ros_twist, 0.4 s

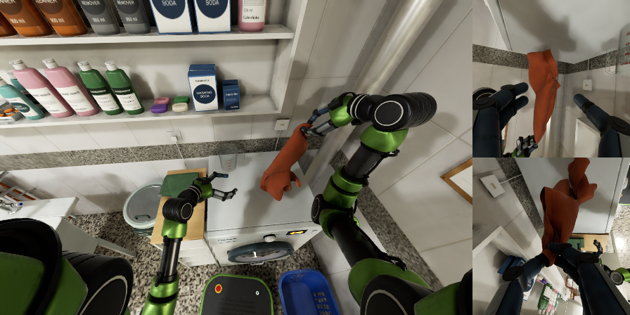R 568 -201 1341, 34 49 -80, -93 4 -37, 0, tips 0 -4 146, 12 4 147, -12 7 148. L 477 69 1091, 46 -81 -36, 87 49 0, 70, tips 0 44 146, 12 -43 147, -12 -43 147. Base. Head 5 48. Camera 112 6 1674, 66 6 -75, 9 -100 0

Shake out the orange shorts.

right_twist: {linear: {x: 0.000, y: 0.000, z: 0.000}, angular: {x: 0.00, y: 0.00, z: 0.00}}
right_gripper: {position: 0.000}
right_thumb: {thumb_x: 0.000, thumb_y: 0.000, thumb_z: 0.000}
right_index: {index_x: 0.000, index_y: 0.000, index_z: 0.000}
right_middle: {middle_x: 0.000, middle_y: 0.000, middle_z: 0.000}
left_twist: {linear: {x: 0.000, y: 0.000, z: 0.000}, angular: {x: 0.00, y: 0.00, z: 0.00}}
left_gripper: {position: 0.070}
left_thumb: {thumb_x: 0.000, thumb_y: 0.000, thumb_z: 0.000}
left_index: {index_x: 0.000, index_y: 0.000, index_z: 0.000}
left_middle: {middle_x: 0.000, middle_y: 0.000, middle_z: 0.000}
cmd_vel: {linear: {x: 0.000, y: 0.000}, angular: {z: 0.000}}
head: {pan: 0.00, tilt: 0.00}
